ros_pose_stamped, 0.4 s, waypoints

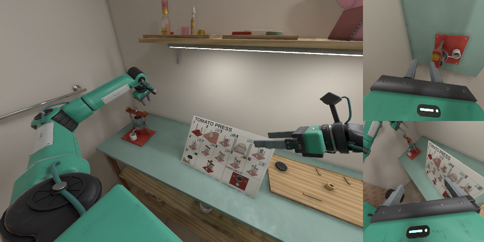R 510 -15 385, 13 81 -58, 91 -33 -25, 110. L 593 641 296, 36 26 -90, -93 8 -35, 34. Base. Camera 127 53 656, 67 45 -58, 56 -83 0
right_pose: {position: {x: 0.5097, y: -0.0153, z: 0.3848}, orientation: {x: -0.757, y: -0.464, z: -0.300, w: 0.349}}
right_gripper: {position: 0.1100}
left_pose: {position: {x: 0.5930, y: 0.6413, z: 0.2958}, orientation: {x: -0.679, y: 0.699, z: -0.034, w: 0.223}}
left_gripper: {position: 0.0336}
base: {forward: 0.0000, left: 0.0000, turn_left: 0.000}

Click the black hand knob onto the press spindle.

right_pose: {position: {x: 0.5101, y: -0.0157, z: 0.3846}, orientation: {x: -0.757, y: -0.464, z: -0.301, w: 0.349}}
left_pose: {position: {x: 0.5933, y: 0.6416, z: 0.2955}, orientation: {x: -0.679, y: 0.699, z: -0.033, w: 0.223}}
base: {forward: 0.0243, left: -0.0933, turn_left: -0.001}
